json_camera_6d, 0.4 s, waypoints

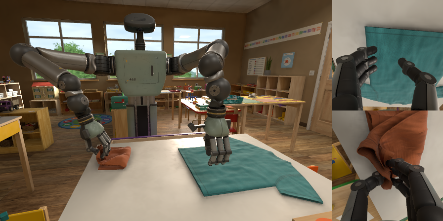R -273 184 692, 32 92 24, 95 -33 -1, 2, tips 0 -6 142, 23 3 143, 0 14 148, -23 4 144. L 164 160 567, 0 97 24, -18 -24 95, 43, tips 0 31 145, 23 -30 146, 0 -29 147, -23 -29 147. Base. Camera 1167, 0 -97 -23
{"right": {"position": [-0.273, 0.184, 0.692], "rotation": [-0.071, -0.226, 0.972, 0.945, -0.326, -0.006], "gripper": 0.002, "thumb": [0.000, -0.006, 0.142], "index": [0.023, 0.003, 0.143], "middle": [0.000, 0.014, 0.148], "ring": [-0.023, 0.004, 0.144]}, "left": {"position": [0.164, 0.160, 0.567], "rotation": [-0.984, 0.044, -0.174, -0.180, -0.240, 0.954], "gripper": 0.043, "thumb": [0.000, 0.031, 0.145], "index": [0.023, -0.030, 0.146], "middle": [0.000, -0.029, 0.147], "ring": [-0.023, -0.029, 0.147]}, "base": [0.000, 0.000, 0.000]}

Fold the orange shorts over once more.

{"right": {"position": [-0.273, 0.192, 0.694], "rotation": [-0.071, -0.229, 0.971, 0.939, -0.342, -0.012], "gripper": 0.000, "thumb": [0.000, 0.004, 0.137], "index": [0.023, 0.002, 0.143], "middle": [0.000, 0.002, 0.143], "ring": [-0.023, 0.002, 0.143]}, "left": {"position": [0.164, 0.160, 0.567], "rotation": [-0.984, 0.042, -0.174, -0.179, -0.240, 0.954], "gripper": 0.043, "thumb": [0.000, 0.032, 0.145], "index": [0.023, -0.029, 0.146], "middle": [0.000, -0.030, 0.147], "ring": [-0.023, -0.029, 0.147]}, "base": [0.000, 0.000, 0.000]}
